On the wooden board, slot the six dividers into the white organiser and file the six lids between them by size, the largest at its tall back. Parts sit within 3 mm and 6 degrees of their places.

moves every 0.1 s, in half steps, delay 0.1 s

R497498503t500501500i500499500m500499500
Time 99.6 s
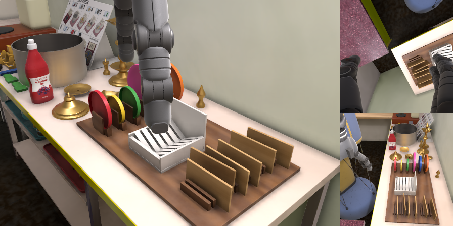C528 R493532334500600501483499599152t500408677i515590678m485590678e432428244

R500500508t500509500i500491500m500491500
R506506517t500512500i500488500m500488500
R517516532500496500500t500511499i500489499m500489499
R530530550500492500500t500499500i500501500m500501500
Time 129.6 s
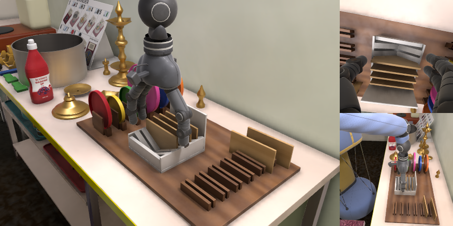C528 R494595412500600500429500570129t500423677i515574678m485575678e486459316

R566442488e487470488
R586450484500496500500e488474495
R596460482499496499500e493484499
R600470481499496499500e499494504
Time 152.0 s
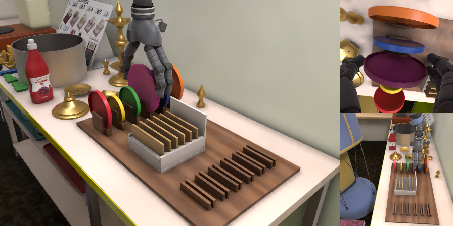C528 R483589464500600500570500429136t500419676i515576678m485579677e469437375

Rt500504503i500500502m500496503
hold
R497494500t500508502i500494501m500494501
R497482500t500507501
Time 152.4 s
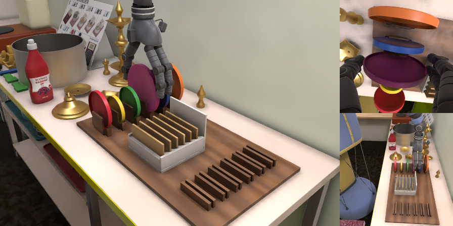C528 R483589464500600500570500429137t500418678i515577680m485579679e469437375

R499466501m500493501
R499442501m500492501
R501426496500502500500i500498500m500490502e479458481
R507418487500510500500t500506501e479454470
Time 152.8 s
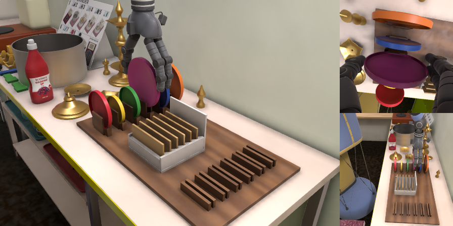C528 R483582464500600500570500429134t500420678i515573680m485580679e468432373

R511428480500520500500t500507501
R512450478500530500500
R512470481500536500500
R511482485499540501500i500499500m500489502
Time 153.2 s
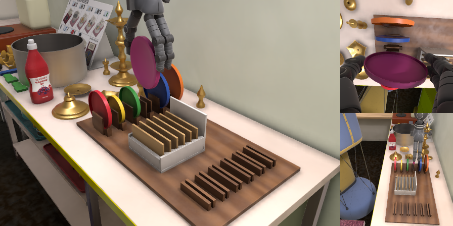C528 R485567460500600501560501420133t500421678i515572680m485580678e465424365

R509484487497540500500
R508486486499538499500
R506488484499538499500
R508488486500538500500
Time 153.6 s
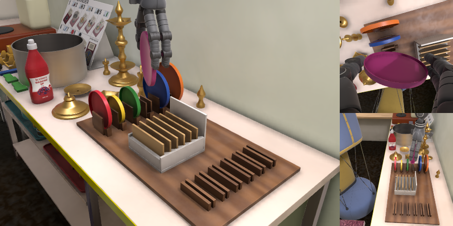C528 R488564456500600500534500406132t500420677i515571680m485580678e467425359

R508490488500538500500
R507492487499538499500e509508487
R507492487499538499500e509508487
R507490487500538500500e511510483
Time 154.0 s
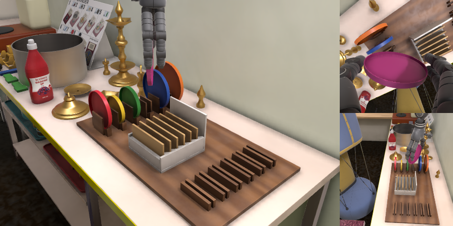C528 R490563453500600500505500400132t500420677i515571680m485579678e469427355

R507492487500538500500
R507492487499538499500
R507494487499538499500
R507494487500538500500
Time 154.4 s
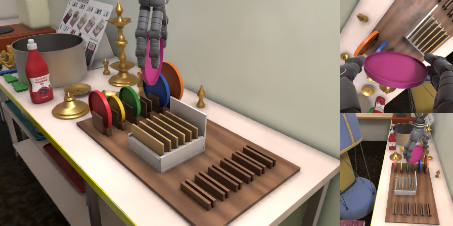C528 R492561449500600500476500403132t500420677i515571680m485579678e471429351

R507494487500538500500
R505494488500538500500
R507494490499540499500
R508494488499540499500
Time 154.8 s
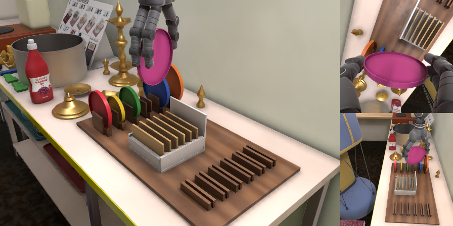C528 R493560446500600501449500414132t500420677i515571680m485579678e473431346

R507494487500538500500e508510486
R507496487500538500500
R507496487500538500500
R507496487500538500500
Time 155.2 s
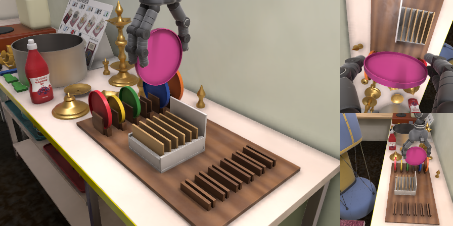C528 R496560443500600500426500433132t500420677i515571680m485579678e475433343

R507496487499538499500
R505496488499538499500
R505496488500538500500
R507496487500538500500e507512487
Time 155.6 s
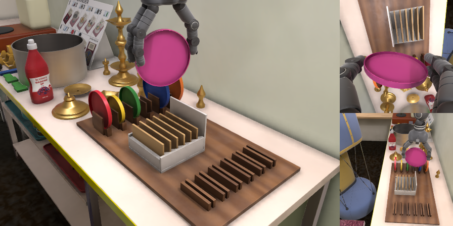C528 R497559440500600500410500457132t500420677i515571680m485579678e477436339

R507498487500538500500
R508496488499538499500
R507498487499538499500
R507498487500538500500
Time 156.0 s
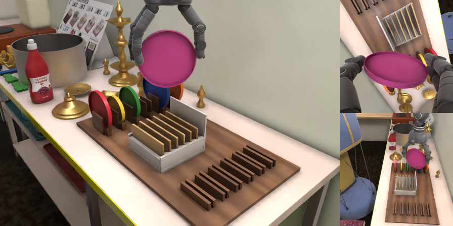C528 R499559437500600500401500485132t500420677i515571680m485579678e478438335

R507498487500538500500
R507496487500538500500
R507498487499538501500e505512488
R508500486499538501500
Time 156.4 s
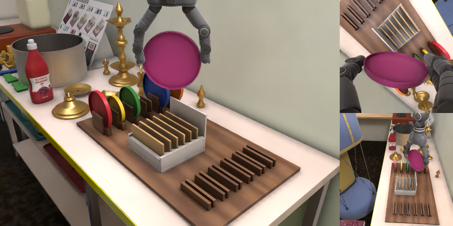C528 R501559434500600500401500514132t500420677i515571680m485579678e480441331

R508500486499538499500
R508500486499540499500e500498489
R508500486499540499500e491482495
R508500486500538500500e495492490
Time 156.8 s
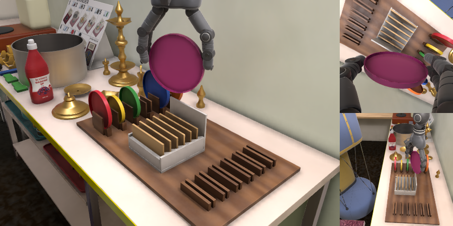C528 R504560430500600500409500542132t500420677i515571680m485579678e480442329

R508504483500536500500e505510483
R511506480500532500500
R511510483500526500500
R507516487499514499500
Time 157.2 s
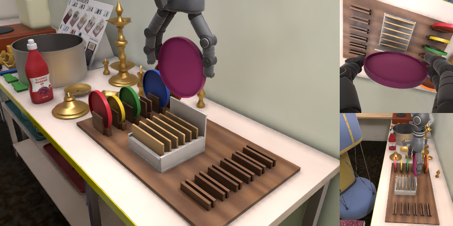C528 R506561427500600500424500565132t500420677i515571680m485579678e480442326

R504516493499504499500
R500508497
hold
hold
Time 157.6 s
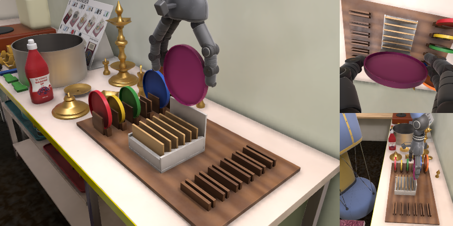C528 R508564424500600500429500570132t500420677i515571680m485579678e481445324

hold
R500500503501502499500
R501506501503504497500
R501512499503502497500
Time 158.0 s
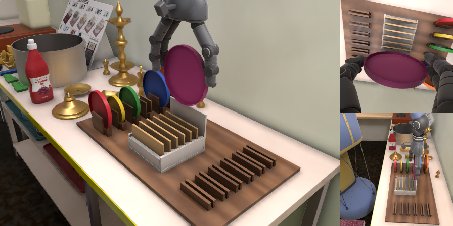C528 R508565424500600500429500571132t500420677i515571680m485579678e481445324

R500518500
R497532500
R496546502e513528507
R497556503e514534508
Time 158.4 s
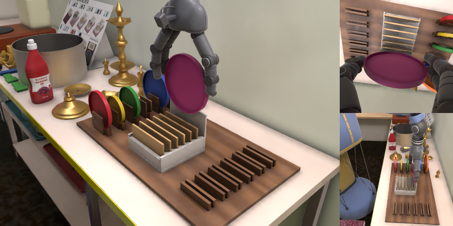C528 R508571424501600501430500571132t500420677i515571680m485579678e483448323

R497558503e517542508
R497554500e516540506
R497542500e512530505
R497526500
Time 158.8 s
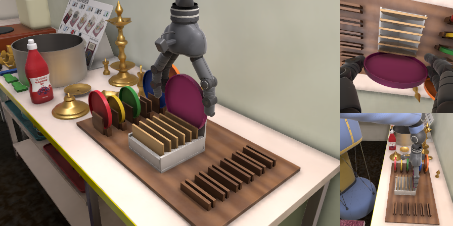C528 R508584424501600501430500571132t500420677i515571680m485579678e486455325

R499510501t500505501m500492502
R499504501t500502500m500497500
R496504502t500499500i500501500m500501500
R496502502t500498500i500503500m500502500
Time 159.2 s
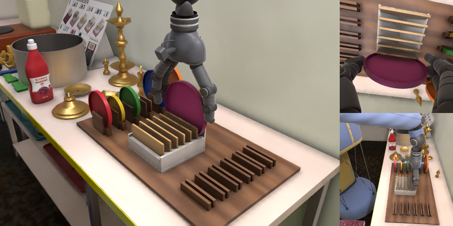C528 R508587424501600501430500571133t500420677i515571680m485580678e487458325

R499500501t500497500i500504500m500503500
R499498501t500496500i500505500m500504500
Rt500495500i500509499m500504500
Ri500509499m500502500
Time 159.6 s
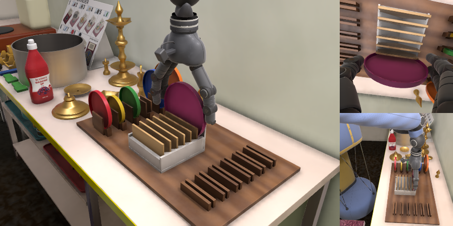C528 R508587424501600501430500571143t500415677i515576680m485585678e487458325

R499494501i500507498
R499482501i500504499
R497466503i500503499
R496442510
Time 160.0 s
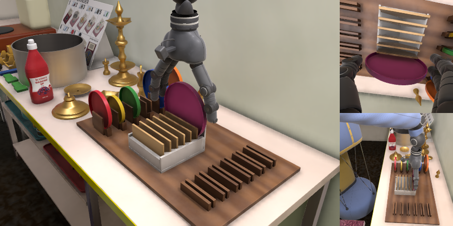C528 R508585424501600501430500571150t500412677i515585678m485586678e486458325

R493428526e485460519
R486426553
R482438579t500501500i500499500m500499500
R480462596499500501500t500504501i500497501m500496501
